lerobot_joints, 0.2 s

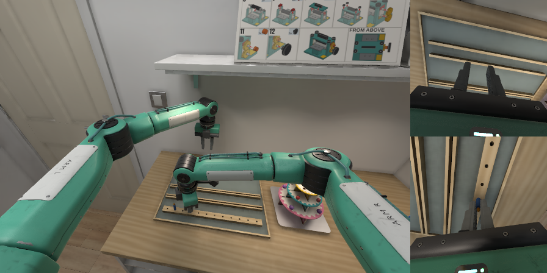R joints 84 1 -99 92 84 -81 -21, 485 127 51, 0 0 -100, -92 -38 0, 8. L joints 90 15 -92 57 91 -88 43, 755 99 147, 0 -1 -100, 2 -100 1, 30. Torso joints 666. Base. Camera 145 15 617, 82 13 -55, 15 -99 0
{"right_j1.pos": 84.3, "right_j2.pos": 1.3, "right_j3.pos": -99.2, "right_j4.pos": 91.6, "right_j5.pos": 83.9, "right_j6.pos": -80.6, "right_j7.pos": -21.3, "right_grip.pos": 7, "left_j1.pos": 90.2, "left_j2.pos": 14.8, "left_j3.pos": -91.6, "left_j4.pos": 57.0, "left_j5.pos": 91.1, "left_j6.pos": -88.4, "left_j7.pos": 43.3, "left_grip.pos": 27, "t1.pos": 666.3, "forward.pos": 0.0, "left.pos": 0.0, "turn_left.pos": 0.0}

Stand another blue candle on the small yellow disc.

{"right_j1.pos": 86.0, "right_j2.pos": 2.2, "right_j3.pos": -97.5, "right_j4.pos": 93.0, "right_j5.pos": 85.5, "right_j6.pos": -82.4, "right_j7.pos": -21.2, "right_grip.pos": 5, "left_j1.pos": 90.2, "left_j2.pos": 14.8, "left_j3.pos": -91.6, "left_j4.pos": 57.1, "left_j5.pos": 91.1, "left_j6.pos": -88.4, "left_j7.pos": 43.3, "left_grip.pos": 27, "t1.pos": 666.3, "forward.pos": 0.1, "left.pos": 0.1, "turn_left.pos": 0.0}
